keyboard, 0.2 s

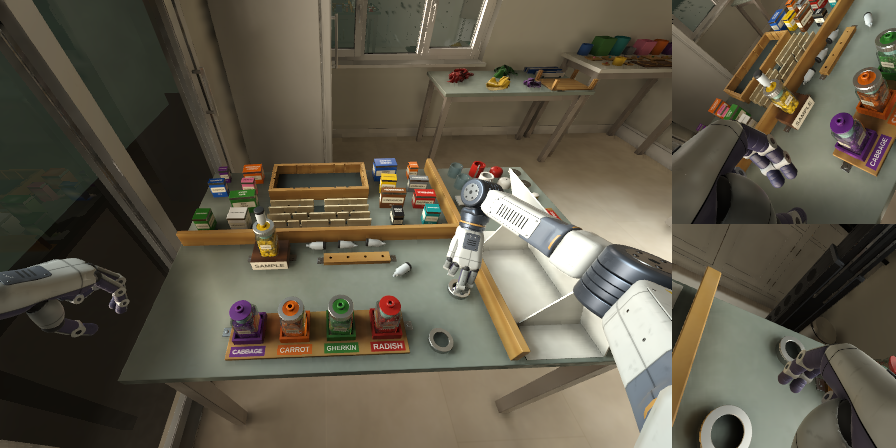R 331 612 400, -1 100 0, -32 -1 -95, 72, tips 15 4 124, 23 90 126, 6 90 125, -10 40 66, -22 39 60. L -360 396 187, 0 100 0, -46 0 -89, 26, tips 15 -26 124, 23 -67 125, 6 -67 125, -10 -40 66, -21 -39 60. Base. Camera 699, 0 72 70, 100 0 0

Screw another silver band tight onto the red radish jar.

R> d16 f5 w5 q7
